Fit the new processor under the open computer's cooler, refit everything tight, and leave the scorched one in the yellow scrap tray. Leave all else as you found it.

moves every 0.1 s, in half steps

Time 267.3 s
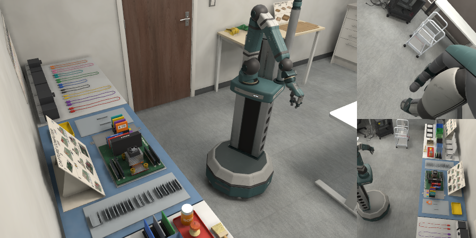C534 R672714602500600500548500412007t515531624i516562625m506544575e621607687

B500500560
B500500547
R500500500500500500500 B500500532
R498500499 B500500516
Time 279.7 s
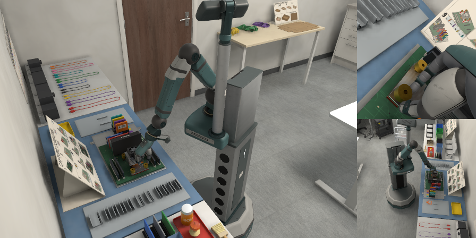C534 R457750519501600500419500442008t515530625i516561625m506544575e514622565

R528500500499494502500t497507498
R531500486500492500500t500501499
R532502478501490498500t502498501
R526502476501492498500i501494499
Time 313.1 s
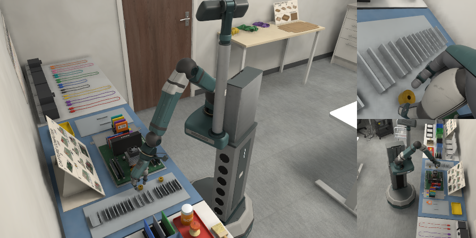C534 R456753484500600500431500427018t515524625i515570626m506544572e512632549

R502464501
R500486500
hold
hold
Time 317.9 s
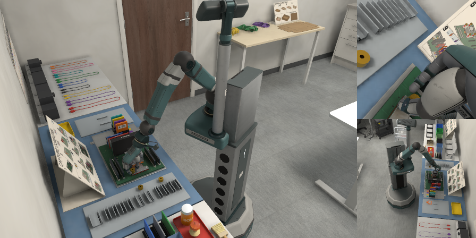C534 R444751505500600501421501439008t518529625i516561625m506544574e508629559

R475500527t495504499i500501500
R493500525500504500500t493508498
R513500516t494511498
R526498499499496502500t497509498
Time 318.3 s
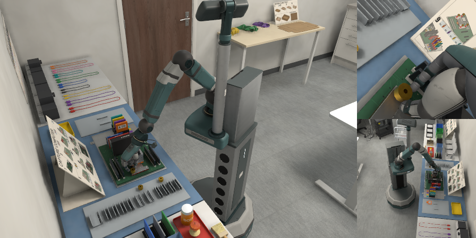C534 R442751510500600500418500442007t514531624i516562626m506544574e507628561

R532500484499492502500t500503500
R533502476500492500500t502499500
R525502473501494498500t503498500i501493498
R505500476t502498500i501491498
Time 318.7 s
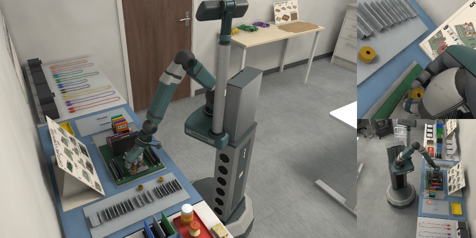C534 R447751506500600500421500439008t514533624i515566626m506544574e509627559

R484498485i501493498
R474500501500502500500i500499500
R472500517500506500500i500501500
R469500525500508500500i499502501
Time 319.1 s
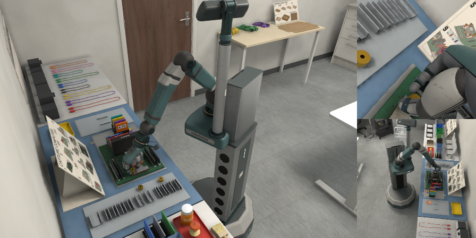C534 R444750505500600500420500440009t520529625i516561625m506544574e508629559

R475500527500508500500t494503500
R495500524499504502500t493508499
R514500514499500502500t494511498
R526500499499496502500t497509498
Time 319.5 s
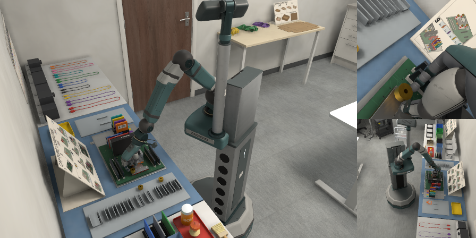C534 R442750510500600500418500442008t514531625i515562626m506544574e507628561

R529500485500494500500t500502499
R532502478500492500500t502499500
R527502474501492498500t503498500i501493498
R507500475i501491498
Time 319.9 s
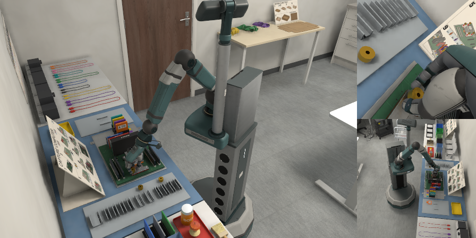C534 R447750506500600500421500439008t514532624i515567626m506544574e509627559

R483498483500500500500i501492498
R472500500500504500500i500499500
R472500517500506500500i500501500
R471500525500508500500i500502501
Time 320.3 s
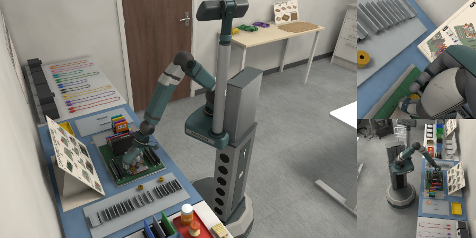C534 R444750505500600500421500439007t519530624i516560625m506544574e508629559

R475500527t494503500
R493500525499504502500t492507499
R513500516499500502500t493511499
R526500499500496500500t496509499
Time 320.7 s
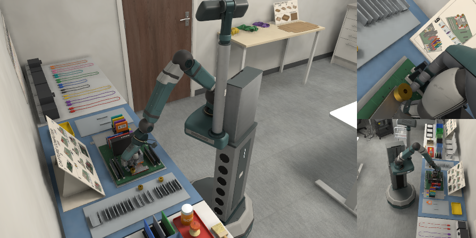C534 R442750510500600500418500442008t514531625i516562626m506544574e507628561

R530500483500494500500t500502500
R533502476500492500500t502499500i500497499
R527502474500492500500t504498500i501493498
R507500477i501491498
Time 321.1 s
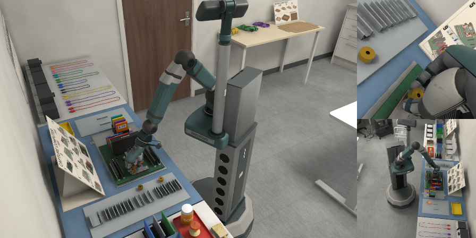C534 R447750506499600500421499438008t514532625i515566626m506544574e510627559

R484498485501500498500t501499500i501493498
R472498500501504498500i500499500
R471500515500506500500i500502501
R471500525499508502500
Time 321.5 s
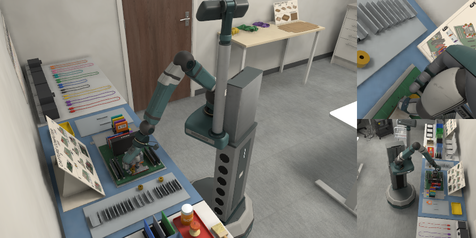C534 R443750505500600500420500440009t520528625i516561625m506544574e508629559

R477502528t494503499i500501500
R495500526500504500500t492508498
R513500516t493511498
R526498499500496500500t497509498
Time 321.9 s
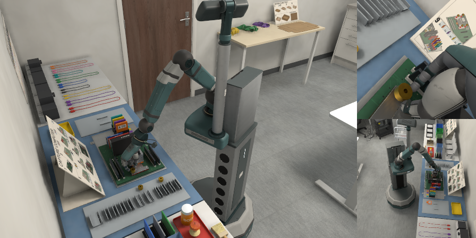C534 R442750510500600500418500442007t514531624i516562625m506544574e508628561

R530500483499492502500t500502500
R531502473500492500500t502498500
R527502474501494498500t503497501i501493499
R507500477501496498500i501491498
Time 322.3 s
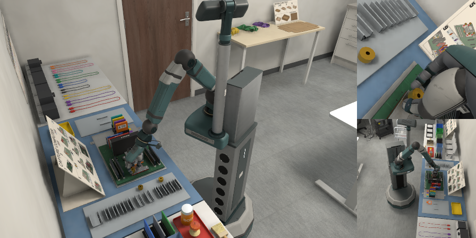C534 R447750506500600500421500439008t514532624i515566626m506544574e510627559

R484498485500500500500i501493498
R472500500500504500500i500499500
R470500517500506500500i499502501
R469500525499506502500i499502501
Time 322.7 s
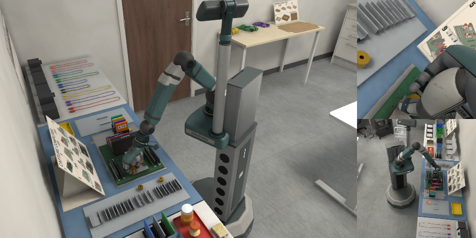C534 R444750505500600500420501440010t520528625i515561625m506544574e508629559

R472502524499506502500t495504499i500501500
R480500514t493509498
Rt494512497
Rt497513497
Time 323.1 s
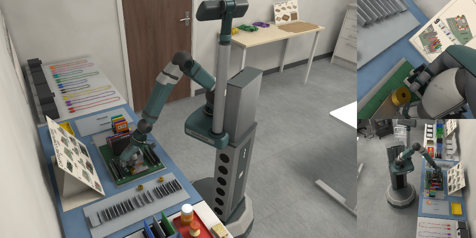C534 R440750509500600500418500442012t513526625i516562625m506544574e506629560

Rt500511497
R499500497t502510497
Rt503508498
R507498503t504507499
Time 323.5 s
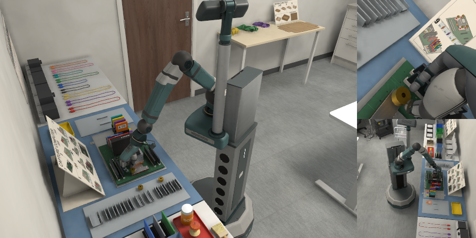C534 R440751509500600500418500442005t510533623i516562625m506544574e506629560

R517496511t506505499
R526496505500498500500
R531498492500496500500t507501500
R531500480500494500500t507499501
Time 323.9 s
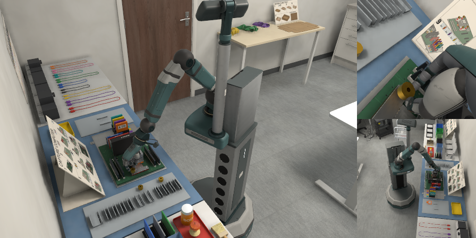C534 R444750510499600500419500441004t512536623i515566626m506544574e508627561

R533502474501492498500t508499501
R521502474i501492499
R498500478t500498501i501491499
R478498490500502500500t497497501i500496499
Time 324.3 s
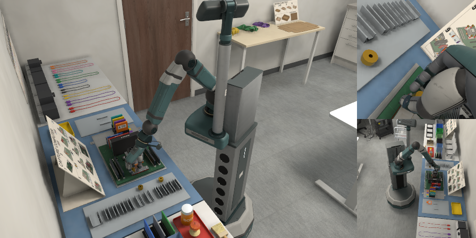C534 R447750505500600500421500438004t519535624i515563626m506544574e509628558

R472498507500504500500t496497501i500500499
R471500519499506502500i500502500
R471500525499508502500
R481500527t492503499
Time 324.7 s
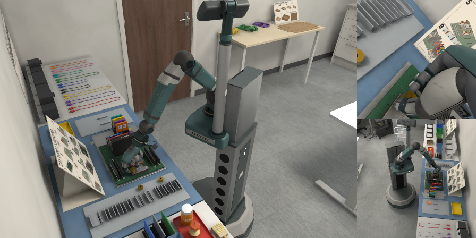C534 R442750507500600500419500441014t522524626i516562625m506544574e507629559

R500500523t490509497
R517500511t493511497
R530500494500496500500t498506498
R530500482500494500500t502500500
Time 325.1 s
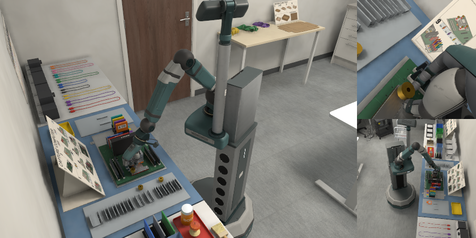C534 R443750510500600500419500442007t512533623i515564626m506544574e508627561

R533502474500492500500t503498501i501496499
R521502474500492500500i501492498
R498502478t502505499i502487497m500499498
R476502491501502498500t502512497i502486496m500500497
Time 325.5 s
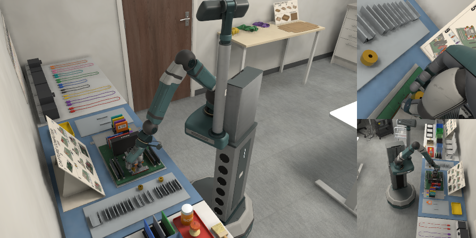C534 R447750505499600500422499438005t515532624i516561625m506544574e509628559

R467502513501506498500t502513496i502487496m500500497
R478502524500506500500t499495501i499506502m500500502
R495502519t495490502i498511503m500500502
R502502518t491489503i497513504m500500502
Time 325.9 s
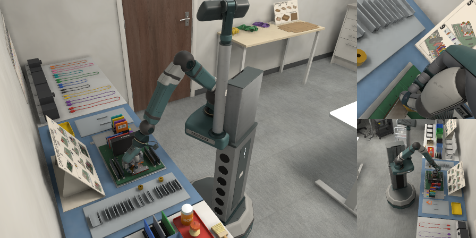C534 R443750506500600500420500440000t524538622i516559625m506544573e508628559

R504500512t488488503m500500501
R502494507t487492501i499501500
R499486502500500500500t492497500
R502478501t496500499i501497499
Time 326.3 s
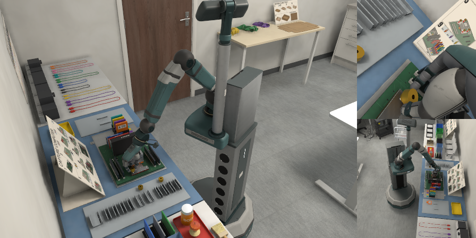C534 R443749508500600500419500441013t511526625i515564626m506544574e508627560

R503474499t500503499
R503480499t504505500i500499500
Rt505504500
hold
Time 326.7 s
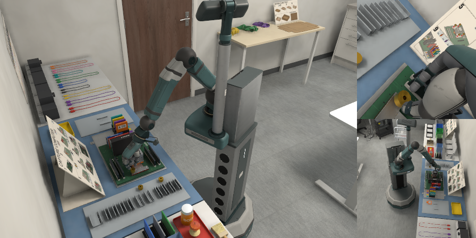C534 R444745508500600500419500441008t513530625i515562625m506544574e511625562

R500500500t503502500
hold
R505502491500498500500
R517506478500494500500
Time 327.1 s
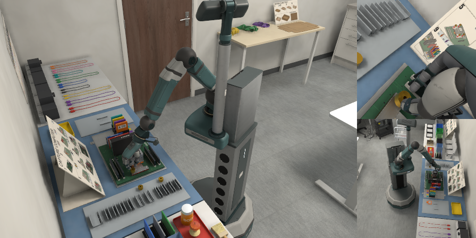C534 R444745507500600500420500440007t515532625i515562625m506544574e511625561

R517516477500494500500
R509528486
R500526496
R497514497
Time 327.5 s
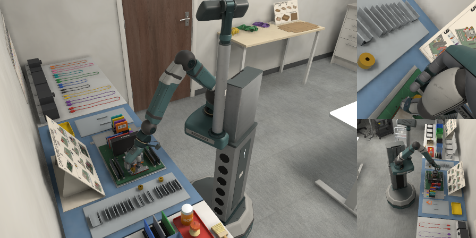C534 R446749504500600500421500438007t515532625i515562625m506544574e509628558

R490500503500502500500
R481498512500504500500
R473500522500506500500
R469502525500508500500t497501499
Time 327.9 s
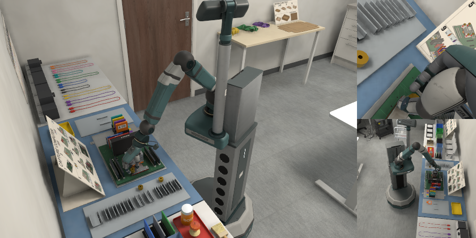C534 R444750505500600500420500440008t520530625i515562625m506544574e508628559

R474502522t492503499
R482502514t489505499
Rt485508499
R491502507499500502500t482509498
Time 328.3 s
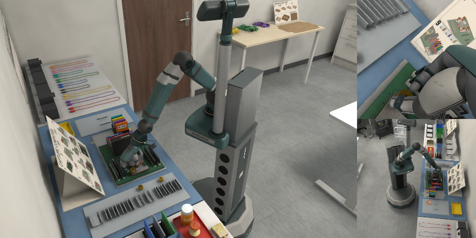C534 R441750508501600500418501442014t531524625i515562625m506544574e507629560

Rt480511498
Rt477512497
Rt476514496
R495500507t474516496
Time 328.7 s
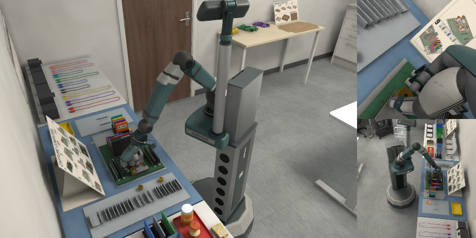C534 R441750508500600500418500443015t531524625i515562625m506544574e507629560

R498498510t472518495
R508498495500498500500t485516493
R517498477500494500500t503499501
R516500468500492500500t511492504
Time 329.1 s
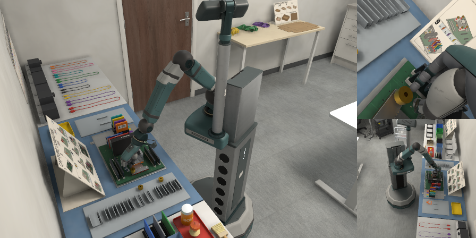C534 R442750508500600500419500442000t502541620i515562625m506544574e507628560

R515502465500492500500t510491504
R524504477t515493504
R533504493t520498504
R524504511t527503503
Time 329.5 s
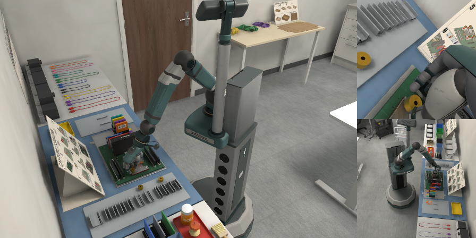C534 R446750504500600500421500438012t506526625i515562625m506544574e509628558

R503502525500504500500t518506500
R490500537500508500500t503502499
R484502537500508500500t496501500
R484502532501508498500i500495499
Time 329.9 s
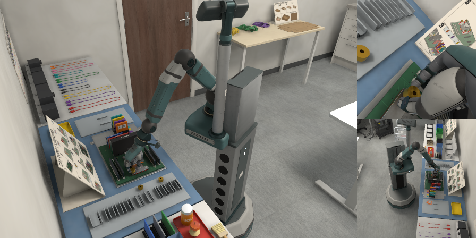C534 R445750509499600500419499441010t519531624i515569627m506544574e509627561

R485502516501504498500t496500500i500491498
R497500497500500500500i501491498
R515500484500494500500i501492498
R527500478500492500500
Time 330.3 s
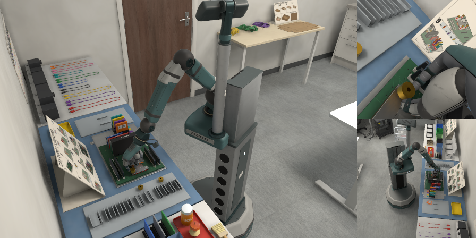C534 R444750509500600500419500442008t515531625i515565626m506544574e508627561

R533500476500492500500i501492498
R522502474501494498500i501489498
R500500478i502488497
R480498490500500500500i501492498
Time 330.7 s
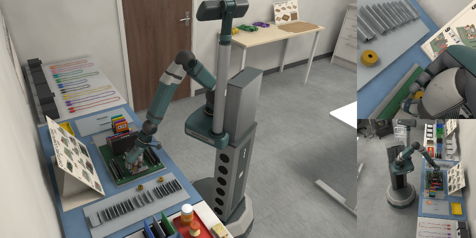C534 R447750505500600500421500438005t515531625i516558624m506544574e509628559

R473498505500504500500i500502500
R471500519500506500500i499506502
R469500527499508502500
R481502527499506502500t494505499
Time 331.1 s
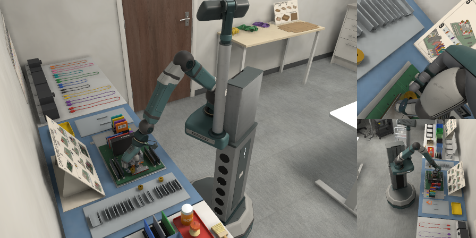C534 R442750507500600500419500441014t521523626i516561625m506544574e507629560

R502500524t492510498
R520498510500500500500t495511498
R528498493500496500500t498508498
R529500481500492500500t501501500
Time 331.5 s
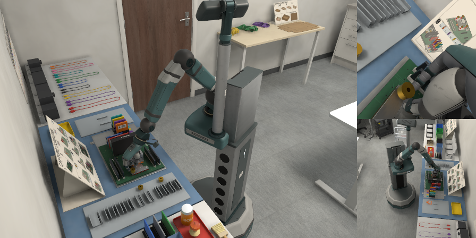C534 R444750509500600500419500442006t513534624i515566626m506544574e508627561

R533504474500492500500t502498501
R521502474500494500500t503498501i501492498
R498500478i501492498
R478500490501500498500t501499500
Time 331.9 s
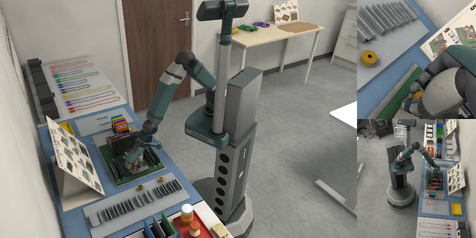C534 R447750505500600500421499438006t515532625i515561625m506544574e509628559

R473500505501504498500i500501500
R471500519500506500500
R470500527499508502500t498502499
R481502527
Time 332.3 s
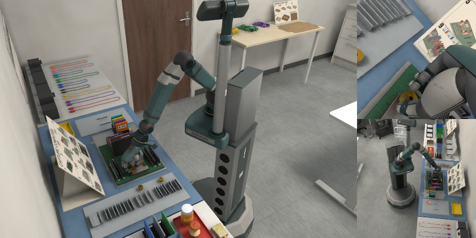C534 R442750507500600500419500441013t519525626i516562625m506544574e507629560

R502500522500504500500t496510498
R520498510500500500500t499509498
R530498494500496500500
R529500481500492500500t501500500
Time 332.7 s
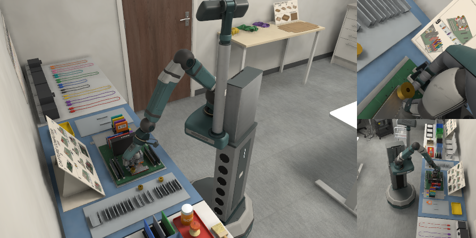C534 R444750509500600500419500442007t514533624i515566626m506544574e508627561

R531504475500492500500
R520504475500494500500i501493499
R498504478t501500500i501493499
R476504491500502500500i500498500
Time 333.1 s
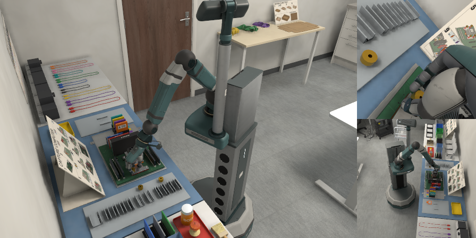C534 R447750505500600500421500438006t515532624i516561625m506544574e509628559

R465502513500506500500
R478500524500506500500i500502500
R495500519
R504500508t496506499
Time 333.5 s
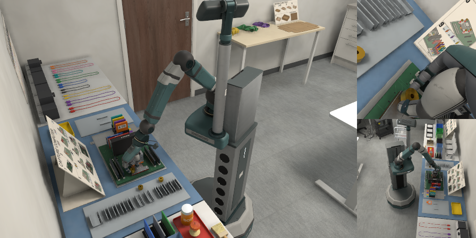C534 R443750507500600500419500441011t517527625i516563625m506544574e508628559

R503496503t496506499
R501490503t497506499i499499500
R500484500t498506499
R500478500i500497500
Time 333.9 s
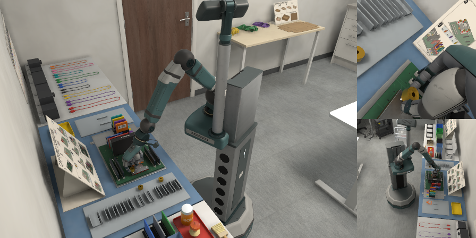C534 R443749508500600500419500441009t514530625i515565626m506544574e509627560

R500474500t500505499
R502480501i500495499
Rt501505499i500494499
R501498498
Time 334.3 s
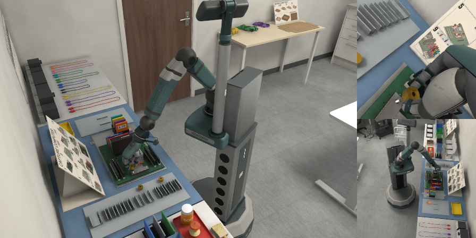C534 R444745508500600500419500441009t513531625i515565626m506544574e511625562

Rt502505499i501493498
Ri501493498
Ri501493498
R504498500
